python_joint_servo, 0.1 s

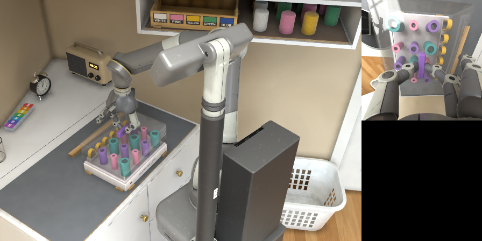R joints 65 24 78 117 -46 66 -6, 530 15 981, 7 2 -100, 96 25 7, 9, tips 0 -18 175, 30 98 176, 0 15 178, -30 97 176. Torso joints 683. Base. Camera -505 680 1986, 57 -53 -62, -68 -74 1
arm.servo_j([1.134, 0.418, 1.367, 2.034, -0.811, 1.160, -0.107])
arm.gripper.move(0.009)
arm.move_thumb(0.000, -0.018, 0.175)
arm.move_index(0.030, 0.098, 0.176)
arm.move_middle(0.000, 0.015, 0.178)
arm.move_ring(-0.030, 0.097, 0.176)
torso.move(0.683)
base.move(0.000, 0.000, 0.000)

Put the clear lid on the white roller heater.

arm.servo_j([1.106, 0.433, 1.332, 2.059, -0.825, 1.112, -0.069])
arm.gripper.move(0.000)
arm.move_thumb(0.000, 0.002, 0.166)
arm.move_middle(0.000, -0.016, 0.162)
